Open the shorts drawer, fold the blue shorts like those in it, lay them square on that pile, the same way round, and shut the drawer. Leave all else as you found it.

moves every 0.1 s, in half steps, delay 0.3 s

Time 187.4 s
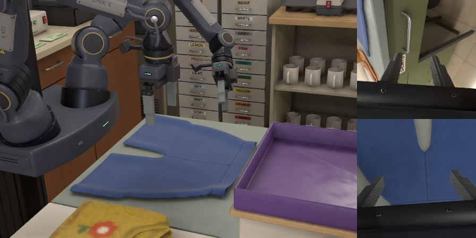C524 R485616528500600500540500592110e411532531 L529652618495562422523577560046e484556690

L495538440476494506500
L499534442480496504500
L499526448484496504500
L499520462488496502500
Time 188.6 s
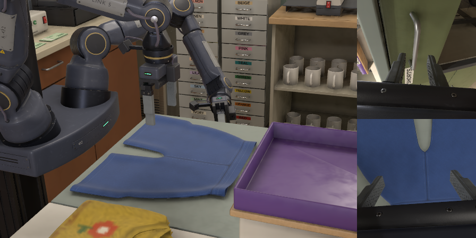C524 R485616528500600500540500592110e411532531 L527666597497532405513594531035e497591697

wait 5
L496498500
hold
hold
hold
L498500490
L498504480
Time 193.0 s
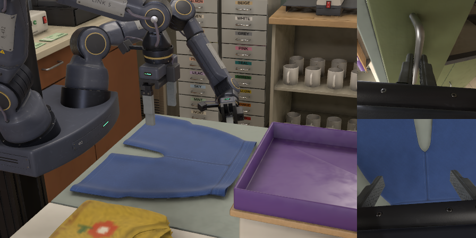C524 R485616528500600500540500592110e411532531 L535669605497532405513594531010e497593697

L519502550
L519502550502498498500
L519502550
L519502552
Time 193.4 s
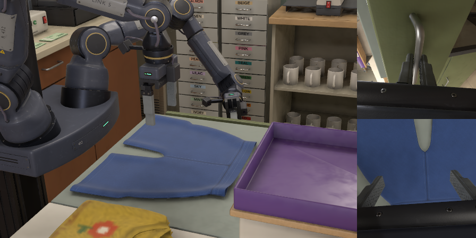C524 R485616528500600500540500592110e411532531 L539669614497532405513594531010e496593699

L519502552
L519502550
L517502550
L519502550
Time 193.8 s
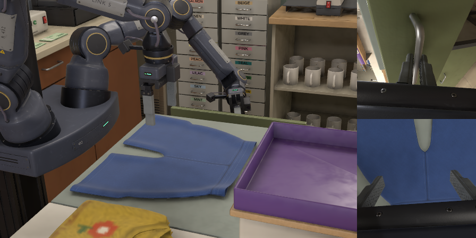C524 R485616528500600500540500592110e411532531 L543670624497532405513594531010e495594701

L517502546
L515502542
L513502534
L511502530
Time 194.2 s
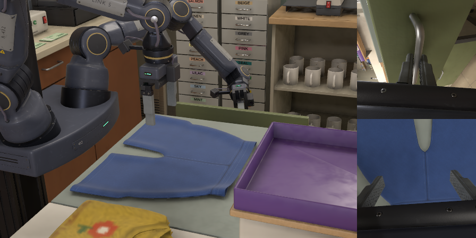C524 R485616528500600500540500592110e411532531 L546670632497532405513594531010e495595702

L506502520
hold
hold
hold
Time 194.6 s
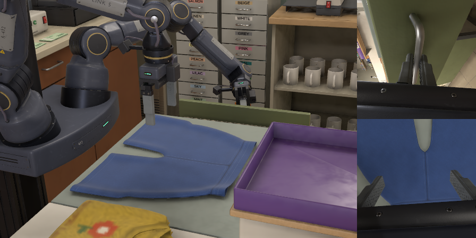C524 R485616528500600500540500592110e411532531 L549670638497532405513594531010e494597702

L500502508
L502502512
L504502516
L504502516
L504500516
L504500516
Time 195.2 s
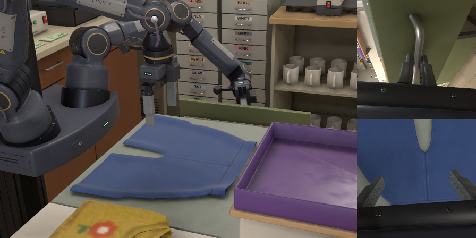C524 R485616528500600500540500592110e411532531 L549670639497532405513594531010e494597703

L504500516
L504500516
L504500516
L504500516
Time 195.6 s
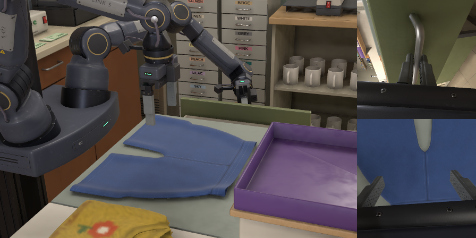C524 R485616528500600500540500592110e411532531 L550670641497532405513594531010e494598703

L504500516
L504500516
L504500516
L504500516
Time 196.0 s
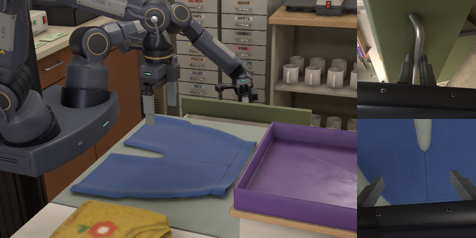C524 R485616528500600500540500592110e411532531 L551670644497532405513594531010e494599703

L504500516
L504500518
L504500516
L504500516
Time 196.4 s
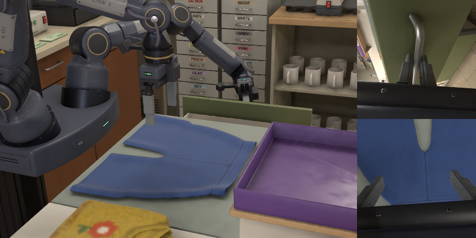C524 R485616528500600500540500592110e411532531 L552670646497532405513594531010e494600703

L504500516
L504500516
L504500516
L504500516
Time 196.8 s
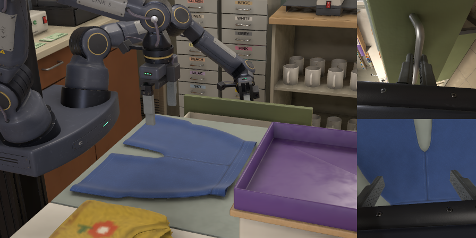C524 R485616528500600500540500592110e411532531 L553670649497532405513594531010e494601703

L504500516
L504500516
L504500516
L504500516
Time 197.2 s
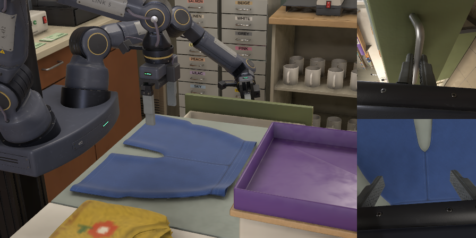C524 R485616528500600500540500592110e411532531 L554670651497532405513594531010e494602703

L504500516
L502500516
L502500516
L504500516
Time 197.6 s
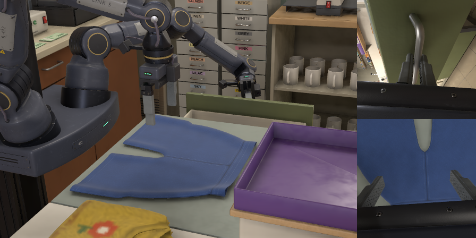C524 R485616528500600500540500592110e411532531 L555670653497532405513594531010e494603703

L504500516
L504500516
L502500516
L502500516
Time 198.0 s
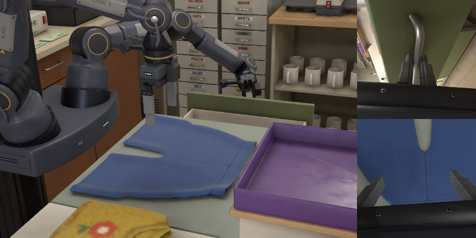C524 R485616528500600500540500592110e411532531 L556670656497532405513594531010e495605703

L502500516
L502500516
L502500516
L502500516
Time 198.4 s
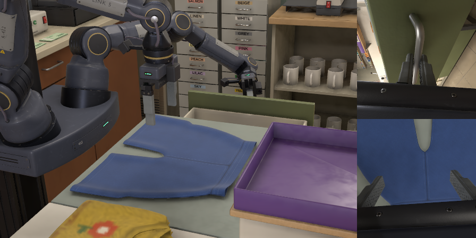C524 R485616528500600500540500592110e411532531 L557670658497532405513594531010e495606703

L502500516
L502500516
L502500516
L502500516
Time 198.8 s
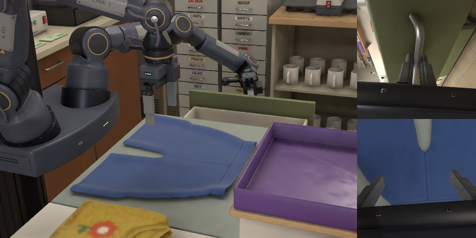C524 R485616528500600500540500592110e411532531 L558670660497532405513594531010e495609702

L502500516
L502500516
L502500516
L502500516
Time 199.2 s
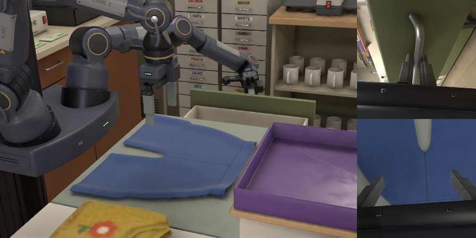C524 R485616528500600500540500592110e411532531 L559670663497532405513594531010e495611702

L502500516
L504500518
L498498500500500500500
L498500500
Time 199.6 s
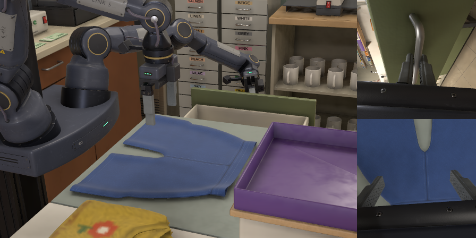C524 R485616528500600500540500592110e411532531 L560670664497532405513594531010e495613701

hold
hold
hold
hold
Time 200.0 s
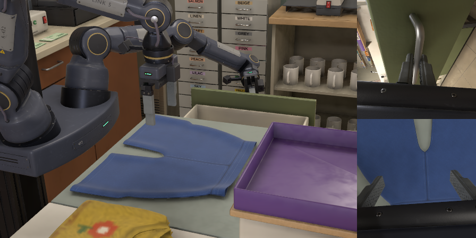C524 R485616528500600500539500592110e411532531 L560670664497532405513594531010e495613701

L498498500
hold
hold
hold
hold
L498498498500500500526
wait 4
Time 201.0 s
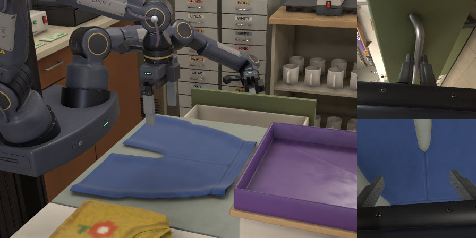C524 R485616528500600500540500592110e411532531 L560669664497532405513594531010e495613701

hold
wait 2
L498496518502498498500
L499494534
L497486540502500498500
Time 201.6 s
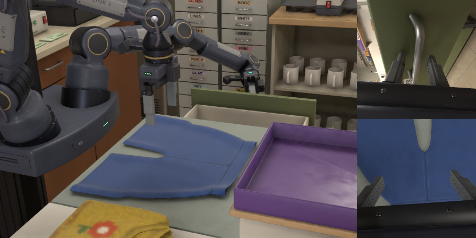C524 R485616528500600500540500592110e411532531 L560670664497532405513594531036e496613701

L495476530504500498503
L490454522512500494500
L486436512520500492504
L484422508524500490500
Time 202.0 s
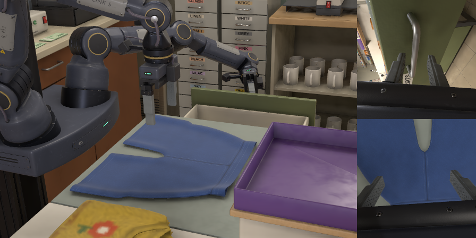C524 R485616528500600500540500592110e411532531 L560668671498533406514594532036e494613702

L482418506528502490500
L478430502530504489500
L476442494530506491503
L470454485530508495500
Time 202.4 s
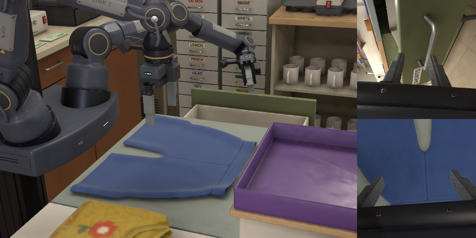C524 R485616528500600500540500592110e411532531 L558657674500544410518588543040e491594707

L466456475532508495500
L461460467532506493500
L459464463532506493500
L459466461532508495500
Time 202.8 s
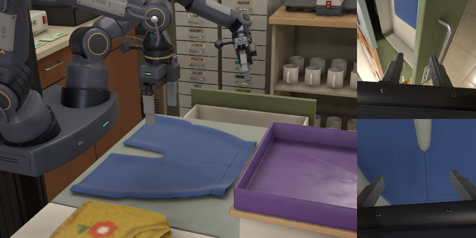C524 R485616528500600500540500592110e411532531 L553644673500562422525576560043e485571704

L459472461530508495503
L455474459530506497500
L451474459528504499504
L449474459526502500500
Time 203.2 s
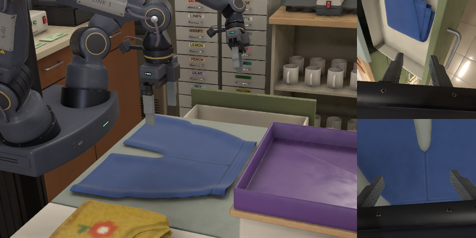C524 R485616528500600500540500592110e411532531 L544636664500581441533556576043e474549694

L447474455526502498500
L445476453528502497500
L445478449526504500500
L439480445526504500500
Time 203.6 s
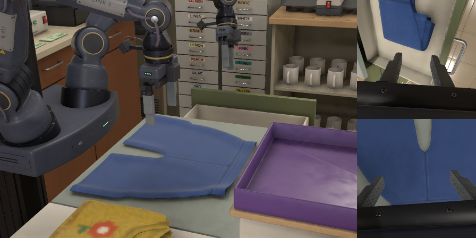C524 R485616528500600500540500592110e411532531 L535632657500590456535541584047e467540688

L437482445526502500503
L437482443526502500500
L441484445524502500500
L445488449522502500500
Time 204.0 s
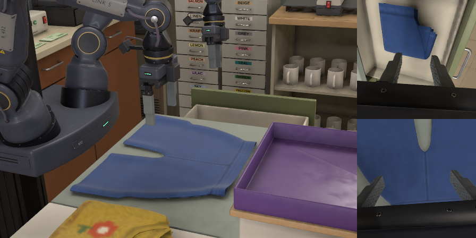C524 R485616528500600500540500592110e411532531 L524628646500597474537524590047e458532682

L451492455518502500500
L459494463514502500500
L468496473510502500500
L480498484
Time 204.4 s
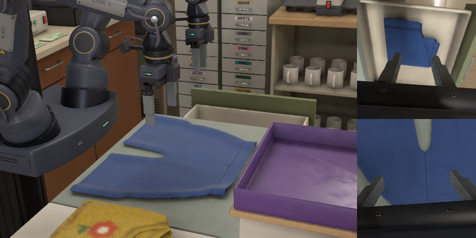C524 R485616528500600500540500592110e411532531 L511624635501600492539507592050e453529678

L492500496502500502500
hold
hold
L498498500
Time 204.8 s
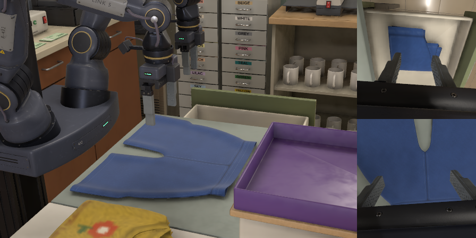C524 R485616528500600500540500592110e411532531 L505624629502600500540499592050e453529676

B500498492
B500495477
B501492460
B501489447
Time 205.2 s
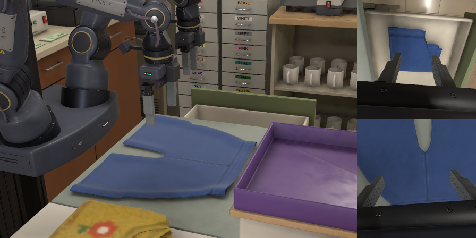C524 R485616528500600500540500592110e410532530 L505624629501600500540499592050e454529675

B501487437
B501486432
B501485428
B501486431
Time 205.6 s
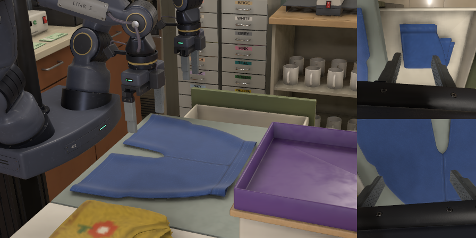C524 R475616515500600500549500587110e401532526 L505624614501600500549499587050e458529666

B501487438
B501489447
B500492462
B500496478
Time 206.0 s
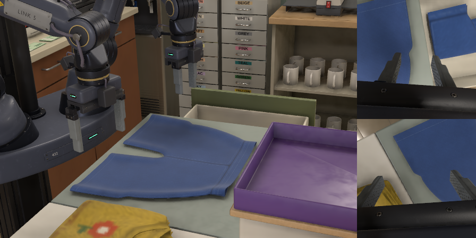C524 R450616495500600500566500576110e381532520 L500624585501600500566499575050e465529646

hold
hold
hold
hold
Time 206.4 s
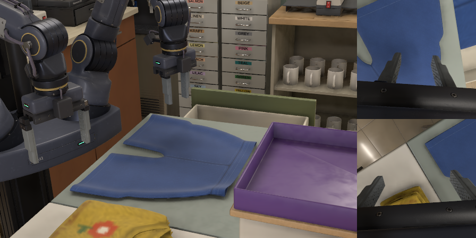C524 R434616485500600500574500567110e368532519 L494624569501600500574499567050e467529633

R500502504500498500496 L502498484500498498500
R502504508500494500489 L507500468498494498500
R504508512500492500500 L513500450498492498500
R506510516500490500481 L517502436496490496500
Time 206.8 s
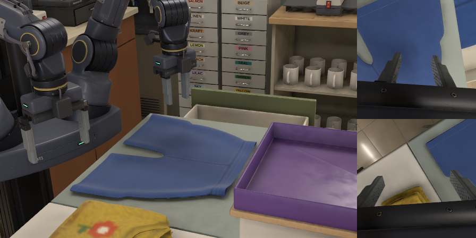C524 R434616485500600500574500567110e368532519 L494624569501600500574499567050e467529633

R508514516500488498500 L519502424496488494500
R506516516500486498491 L521504420496488494497
R506518516502486500500 L520506416496486496500
R506520516502486500492 L520508416496486494500
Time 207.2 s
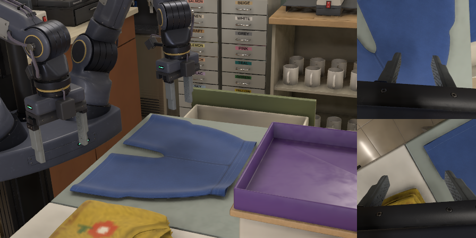C524 R436618488500600500570500572091e369532519 L497624557503600498570499572050e473531623

R506520516500486500500 L521510418494486494500
R504522516500486498491 L519510420494488494500
R504524514500486498500 L521512420494488494500
R504524512500486500492 L519512422496486494500
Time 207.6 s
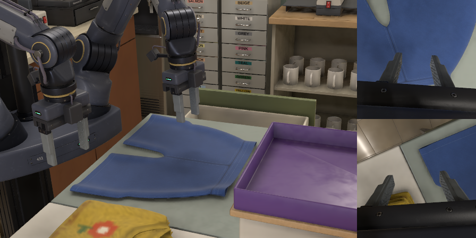C524 R437622491500600501563499578074e371533518 L501626541506600497563498578047e477535612

R504524512500486500500 L519514422496486494497
R504526510500486500492 L519516422494486494500
R502526510500486500500 L519516424494488494500
R502528510502488498500 L519518424496488494500
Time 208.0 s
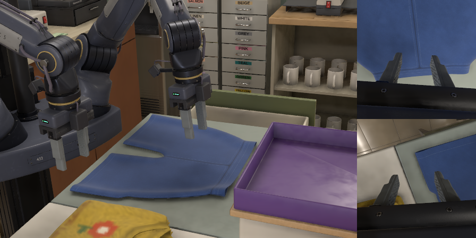C524 R439628494500600501553499585057e373534517 L506629521511599495554499584047e480544593

R502530508502490498500 L519522428498488494500
R502532506500492500496 L517528430498490494500
R500530508500492500500 L515532434498492494500
R500528506500494500500 L513532446500494494500
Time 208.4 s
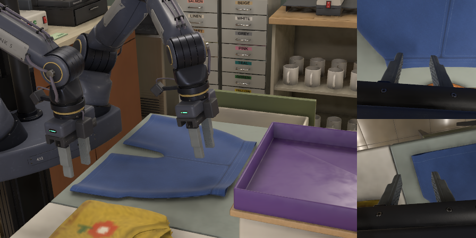C524 R440634495501600502545498589049e375536515 L510633505515599493545499589044e479554579

R500522504500496500500 L511528458500496496500
R500516504500496498500 L507522468500496496500
R498508504 L504510484
L500502496
